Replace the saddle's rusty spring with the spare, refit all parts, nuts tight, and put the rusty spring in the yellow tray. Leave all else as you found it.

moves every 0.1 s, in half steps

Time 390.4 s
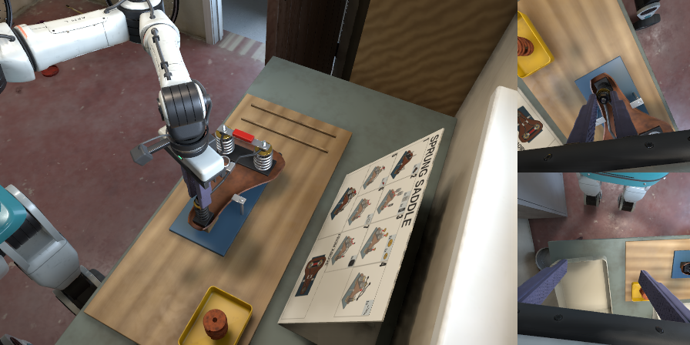C554 R405623286500600500561500579128e348567237 L475680357500600500424500565024e446623426

L500500500500432500500
hold
hold
L500500500500500500500
hold
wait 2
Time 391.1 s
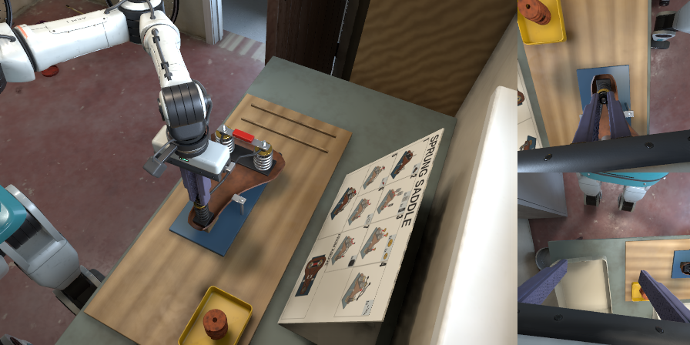C554 R405623286500600500561500579128e348567237 L475680357500600500408500540014e446623426

L500500500500548500500
L500500500500598500500
L500500500500614500500
L500500500500614500500
L500500500500616500500e500496502
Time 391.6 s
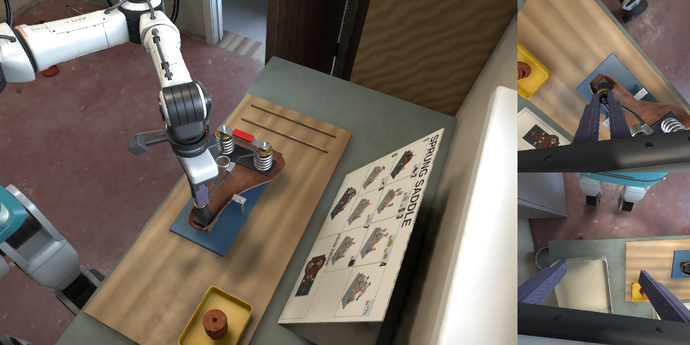C554 R405623286500600500561500579128e348567237 L475680357500600500464501593014e446623426

L500500500500616500500
L500500500500614498500
L500500500500614498500
L500500500502616500500
L500500500502616500500
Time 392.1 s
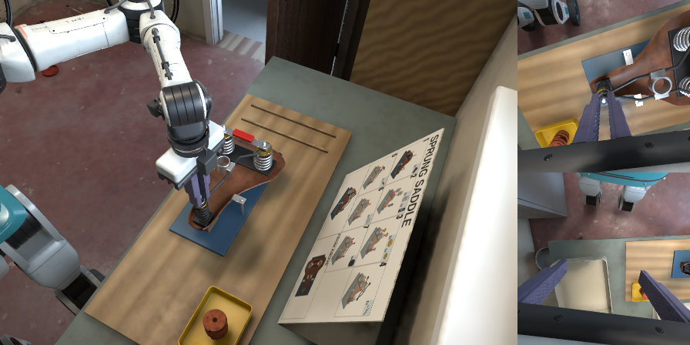C554 R405623286500600500561500579128e348567237 L475681357500600500566500575014e446623426

L500500500500616498500
L500500500500616498500e500492502
L500500500500614500500
L500500500500614500500
L500500500500616500500
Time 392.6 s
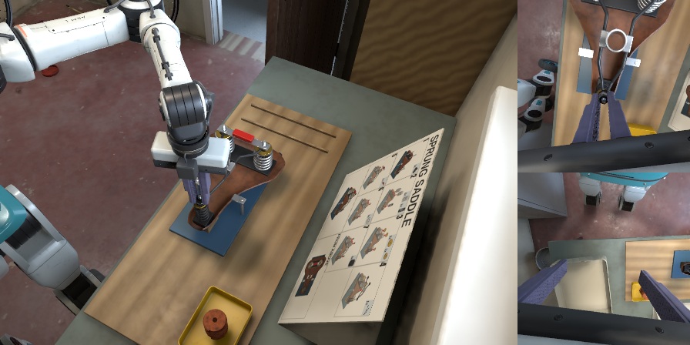C554 R405623286500600500561500579128e348567237 L474681357500600500597500476014e446622426

L500500500500616500500
L500500500500616500500
L500500500500616498500
L500500500500614498500
L500500500500614500500
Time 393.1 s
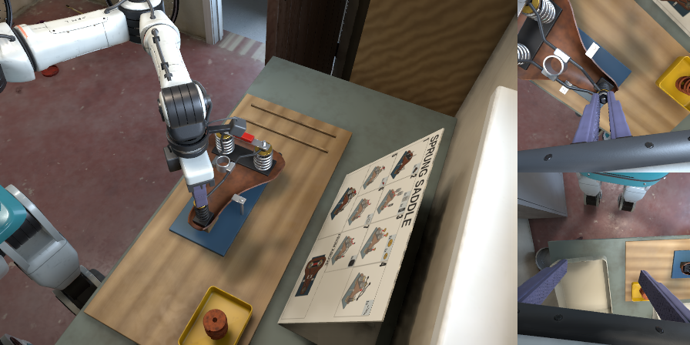C554 R405623286500600500561500579128e348567237 L474681357500600500523500403014e446623426

L500500500500616500500
L500500500500616500500
L500500500500616500500e500496502
L500500500500608500510
L500500500500566500500
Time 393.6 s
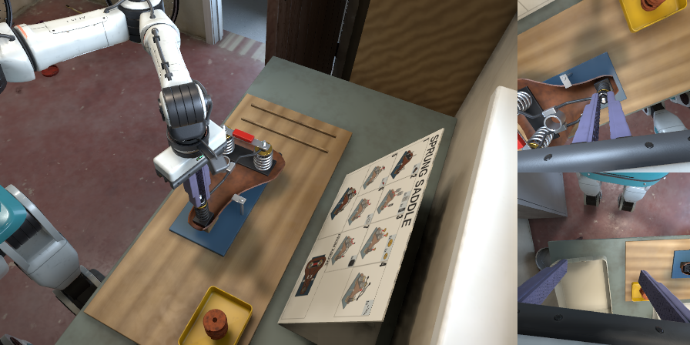C554 R405623286500600500561500579128e348567237 L474681357500600500426500433014e446622426

L500500500500522500500
hold
L500500500500500500500
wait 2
L500500500500452500500
L500500500500402500500
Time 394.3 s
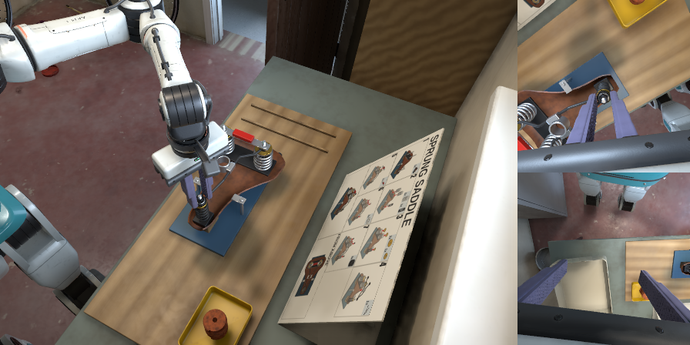C554 R405623286500600500561500579128e348567237 L474681357500600500428500430024e446622426

L500500500500386500500
L500500500500386500500
L500500500500384500500e500496502
L500500500500384500500
L500498500500384500500
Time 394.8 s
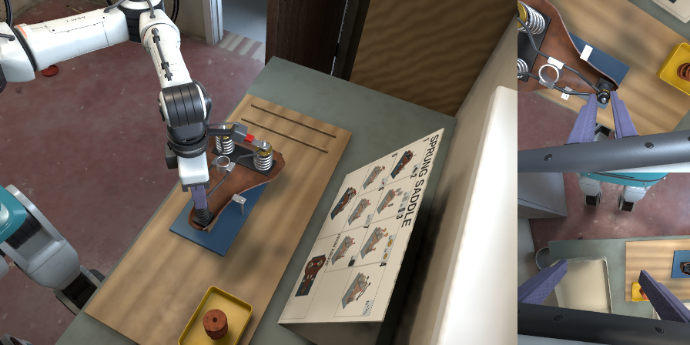C554 R405623286500600500561500579128e348567237 L475681357500600500529500404024e446622426

L500500500500386500500
L500500500500386500500
L500500500500384500500
L500500500500384500500
L500500500500386500500
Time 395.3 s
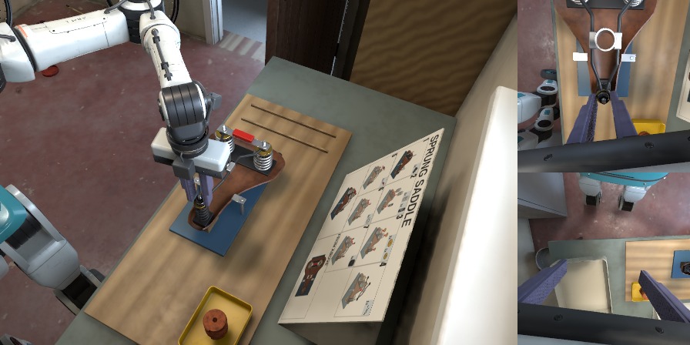C554 R405623286500600500561500579128e348567237 L475681357500600500598500481024e446623426

L500500500500386500500e499496504
L500500500500384500500
L500500500500384500500
L500500500498384501500
L500500500498384500500
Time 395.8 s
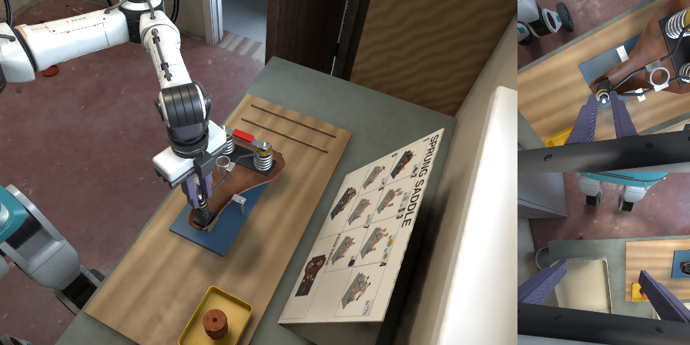C554 R405623286500600500561500579128e348567237 L475681357500600500562500579024e446623426

L500500500500386500500
L500500500500386502500
L500500500500384502500e500496502
L500500500500384500500
L500500500500386500500
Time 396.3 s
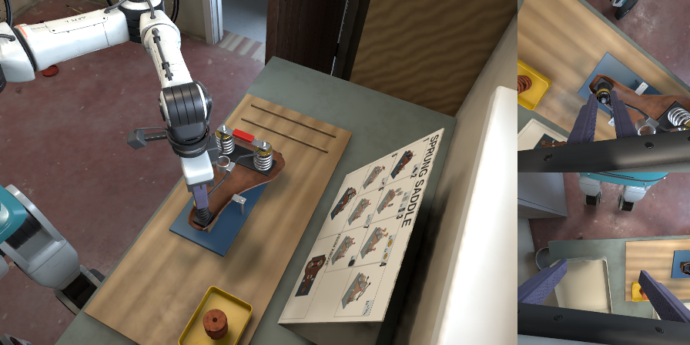C554 R405623286500600500561500579128e348566237 L475681357500600500469500595024e446622426

L500500500500386500500
L500500500500392500476
L500500500500432500500
L500500500
hold
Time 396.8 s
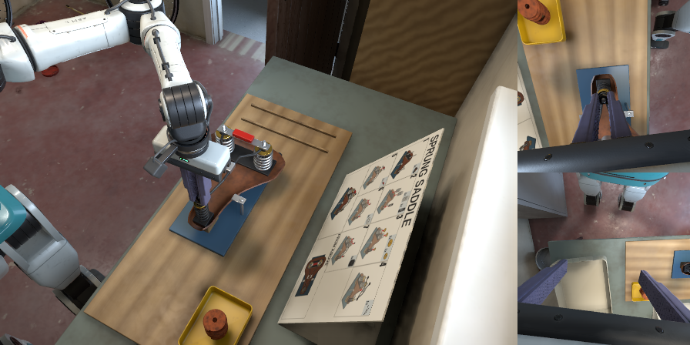C554 R405623286500600500561500579128e348567237 L475681357500600500408500540014e446623426

hold
hold
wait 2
L500500500498546500500
L500500500498592500500
L500500500500610500500
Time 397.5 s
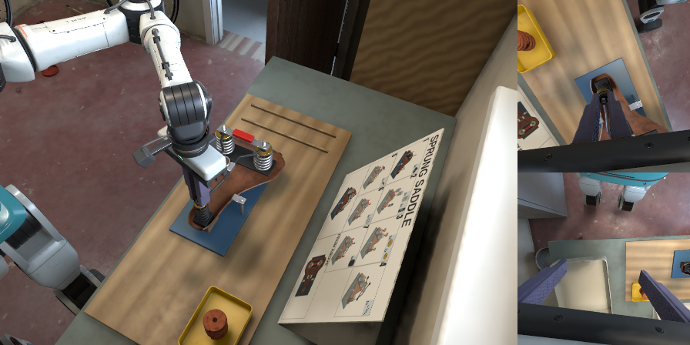C554 R405623286500600500561500579128e348567237 L475681357500600500435500576014e446623426

L500500500500610498500e500496502
L500500500500610498500
L500500500502610500500
L500500500502612500500
L500500500500612500500
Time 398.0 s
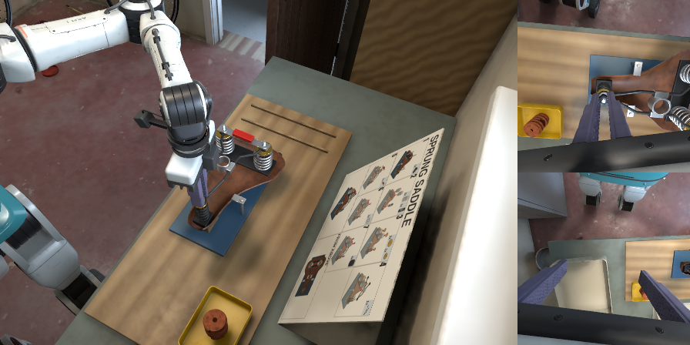C554 R405623286500600500561500579128e348567237 L475681357500600500534500594014e446623426

L500500500500610500500
L500500500500610498500
L500500500500610498500e500496502
L500500500500612500500
L500500500500612500500
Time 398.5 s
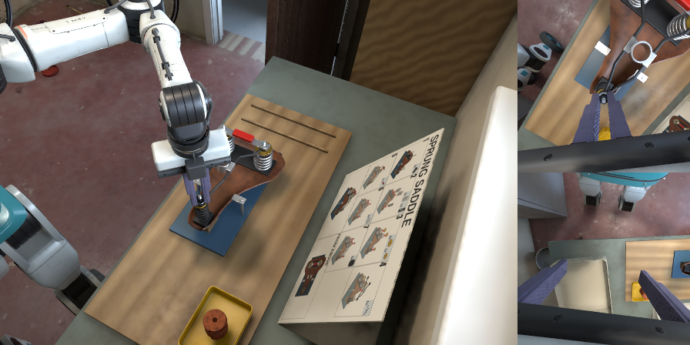C554 R405623286500600500561500579128e348567237 L475681357500600499598500518014e446623426

L500500500500610498500
L500500500500610498500
L500500500500610498500
L500500500500610500500e500496502
L500500500500610500500
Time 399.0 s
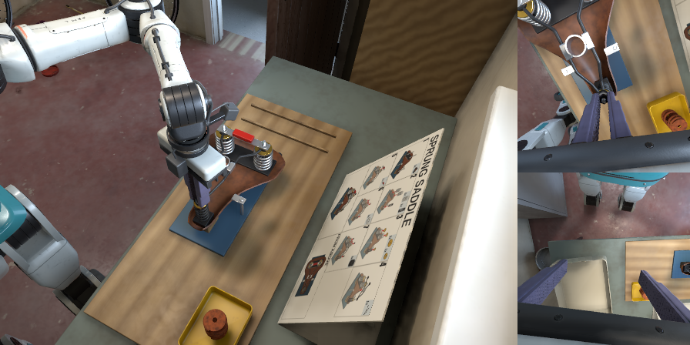C554 R405623286500600500561500579128e348567237 L474681357500600500565500424014e446622426

L500500500500598498500
L500500500500584498500
L502500500500578500500
L502500500500578500500
L500500500500578500500
